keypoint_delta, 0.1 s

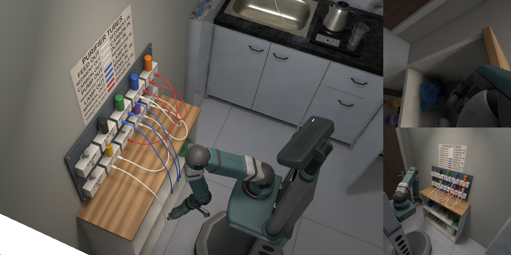R 29 1792 774, -16 94 30, -87 1 -49, 10, tips 17 29 106, 18 65 107, 6 44 74. Base. Camera 2517, 5 80 60, 100 -6 0

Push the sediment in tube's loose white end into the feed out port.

R523565492450479526449475511t500500500i500500500m500500500 B500500500
